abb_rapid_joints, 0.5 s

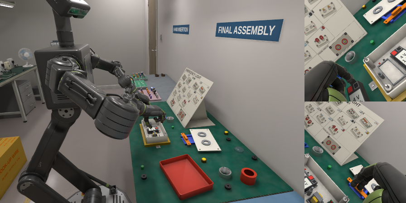R joints 73 57 -106 137 6 -56 89, 395 -103 126, 22 20 -95, 89 35 28, 46, tips 15 18 124, 23 78 125, 6 81 125, -10 40 66, -21 39 59. L joints 55 53 -88 135 21 -79 81, 370 147 77, 0 -1 -100, -100 10 0, 37, tips 15 -11 124, 15 -81 125, 6 -45 62, -10 -42 56, -22 -41 51. Torso joints 459. Base. Camera 234 -902 564, 17 91 -37, 98 -19 -1
T_ROB_R: MoveAbsJ [73.0,56.6,-106.3,136.9,5.5,-56.4,88.9], vmax, fine, tool0;
T_ROB_R: g_MoveTo 45.9;
T_ROB_R: Set_thumb [14.6,18.1,124.2];
T_ROB_R: Set_index [23.2,77.5,125.4];
T_ROB_R: Set_middle [5.9,80.5,125.1];
T_ROB_R: Set_ring [-9.8,40.0,66.1];
T_ROB_R: Set_little [-21.4,38.5,59.0];
T_ROB_L: MoveAbsJ [55.4,52.9,-87.6,134.7,21.0,-79.2,81.4], vmax, fine, tool0;
T_ROB_L: g_MoveTo 36.8;
T_ROB_L: Set_thumb [14.7,-11.1,124.4];
T_ROB_L: Set_index [15.4,-80.7,125.3];
T_ROB_L: Set_middle [6.2,-45.1,62.4];
T_ROB_L: Set_ring [-9.7,-41.8,56.4];
T_ROB_L: Set_little [-21.9,-41.5,51.3];
Set_torso [459.2];
Set_base [0.0,0.0,0.0];

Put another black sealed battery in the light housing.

T_ROB_R: MoveAbsJ [73.0,56.6,-106.2,137.2,5.5,-56.7,88.9], vmax, fine, tool0;
T_ROB_R: g_MoveTo 28.0;
T_ROB_R: Set_thumb [15.6,25.4,124.2];
T_ROB_R: Set_index [23.2,67.7,125.4];
T_ROB_R: Set_middle [5.8,69.5,125.2];
T_ROB_R: Set_ring [-9.8,40.0,66.2];
T_ROB_R: Set_little [-21.1,38.6,58.4];
T_ROB_L: MoveAbsJ [59.2,32.8,-84.9,124.6,25.2,-92.6,86.2], vmax, fine, tool0;
T_ROB_L: g_MoveTo 21.8;
T_ROB_L: Set_thumb [16.2,-33.7,121.2];
T_ROB_L: Set_index [17.4,-58.0,121.3];
T_ROB_L: Set_middle [6.2,-45.1,62.3];
T_ROB_L: Set_ring [-10.6,-42.5,55.7];
T_ROB_L: Set_little [-21.7,-42.1,50.6];
Set_base [-0.2,0.0,0.0];
